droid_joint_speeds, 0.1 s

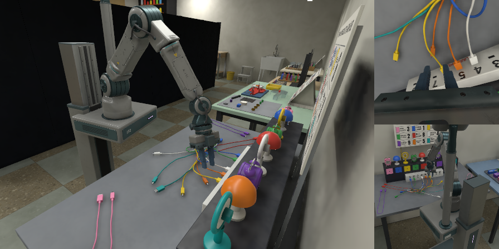R joints 22 39 13 109 -56 21 76, 599 -150 83, 29 -22 -93, 61 79 0, 26. Torso joints 544. Camera 729 -751 526, -32 85 -42, 93 37 4

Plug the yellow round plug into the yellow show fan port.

[-0.11, -0.01, -0.50, 0.08, 0.21, 0.07, 0.73, 0.76, 0.000]
